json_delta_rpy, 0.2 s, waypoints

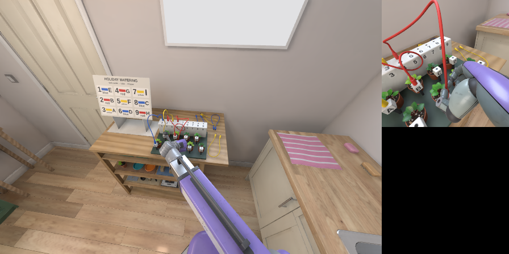R 548 460 1011, 43 52 -74, 66 -74 -13, 0, tips 21 38 102, 20 55 100, 6 34 78, -8 30 71, -17 31 63. Base. Head 18 43. Camera 32 196 1687, 70 23 -68, 31 -95 0

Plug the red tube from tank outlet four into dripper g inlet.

{"arm": {"position": {"x": -0.6, "y": 1.3, "z": -12.3}, "rotation": {"roll": 0.1, "pitch": 0.5, "yaw": -0.2}, "thumb": {"thumb_x": -3.2, "thumb_y": 5.0, "thumb_z": -0.9}, "index": {"index_x": 0.1, "index_y": -4.4, "index_z": 0.2}, "middle": {"middle_x": 0.0, "middle_y": -1.0, "middle_z": -4.0}, "ring": {"ring_x": 0.0, "ring_y": -1.1, "ring_z": -3.9}, "little": {"little_x": 1.0, "little_y": 0.0, "little_z": -3.5}}}
